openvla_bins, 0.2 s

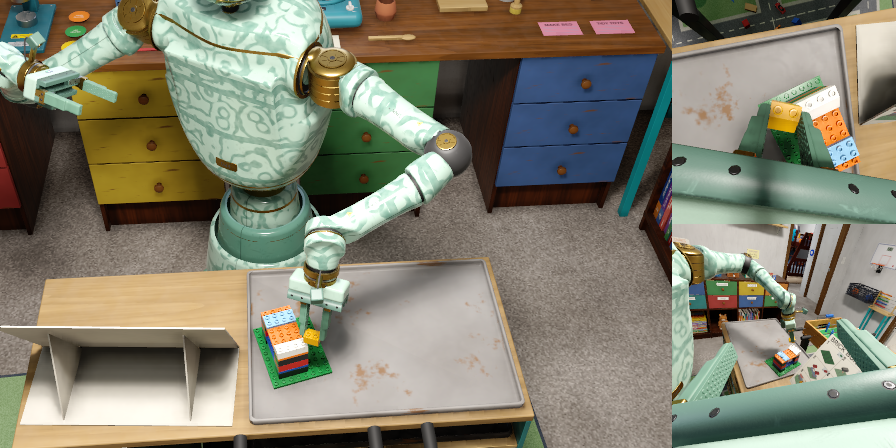R -471 -237 1648, 91 38 -19, -32 33 -89, 110. L -45 213 1686, -12 89 45, -95 -24 21, 30. Base. Camera 1490, 2 -70 -71

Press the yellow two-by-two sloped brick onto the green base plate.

128 128 128 128 128 128 255 126 118 140 126 148 148 1 128 128 128
